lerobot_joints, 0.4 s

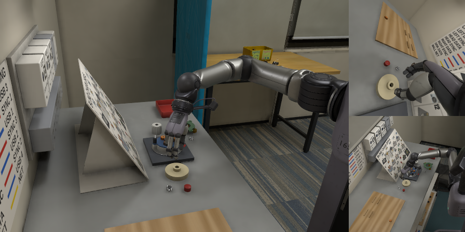R joints 85 94 96 109 -77 -55 -20, 446 -326 81, 0 2 -100, 85 53 1, 39, tips 13 14 104, 19 65 105, 5 65 105, -8 34 55. Torso joints 660. Base. Camera 872 263 546, -51 -74 -43, -83 56 4
{"j1.pos": 84.7, "j2.pos": 93.7, "j3.pos": 95.8, "j4.pos": 109.1, "j5.pos": -76.6, "j6.pos": -54.8, "j7.pos": -20.3, "grip.pos": 49, "thumb_x.pos": 12.5, "thumb_y.pos": 13.5, "thumb_z.pos": 104.2, "index_x.pos": 19.5, "index_y.pos": 65.1, "index_z.pos": 105.1, "middle_x.pos": 5.1, "middle_y.pos": 65.4, "middle_z.pos": 105.0, "ring_x.pos": -8.2, "ring_y.pos": 33.8, "ring_z.pos": 54.7, "t1.pos": 660.3, "forward.pos": 0.0, "left.pos": 0.0, "turn_left.pos": 0.0}

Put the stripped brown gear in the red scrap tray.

{"j1.pos": 85.6, "j2.pos": 100.7, "j3.pos": 103.3, "j4.pos": 105.4, "j5.pos": -75.0, "j6.pos": -62.9, "j7.pos": -19.0, "grip.pos": 48, "thumb_x.pos": 12.6, "thumb_y.pos": 13.3, "thumb_z.pos": 104.2, "index_x.pos": 19.4, "index_y.pos": 65.2, "index_z.pos": 105.1, "middle_x.pos": 5.1, "middle_y.pos": 65.0, "middle_z.pos": 105.0, "ring_x.pos": -8.3, "ring_y.pos": 33.8, "ring_z.pos": 54.9, "t1.pos": 661.8, "forward.pos": 0.0, "left.pos": 0.0, "turn_left.pos": 0.0}
